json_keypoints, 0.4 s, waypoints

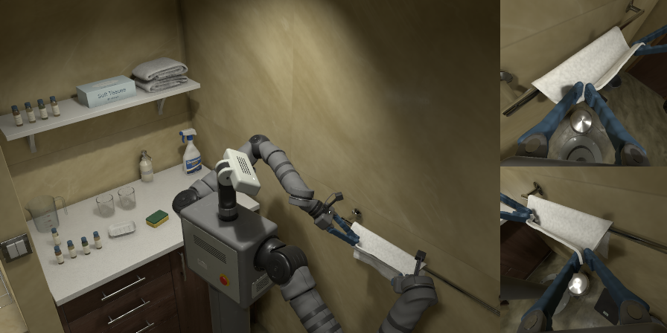R 280 -532 1170, 69 43 -59, 53 -85 0, 2. L 336 -310 1175, 36 -70 -62, -89 -46 0, 3. Camera -809 -923 2213, 62 61 -50, 69 -72 -2
{"right": {"points": [197.2, -583.0, 1240.6, 273.7, -522.5, 1169.7, 285.4, -541.3, 1169.8]}, "left": {"points": [292.2, -226.4, 1248.9, 325.4, -315.5, 1174.9, 346.0, -304.9, 1174.9]}}

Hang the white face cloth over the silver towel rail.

{"right": {"points": [226.6, -587.4, 1194.3, 299.4, -527.0, 1119.8, 310.5, -543.7, 1119.8]}, "left": {"points": [307.2, -232.0, 1215.0, 345.3, -317.1, 1138.9, 362.6, -307.1, 1138.9]}}
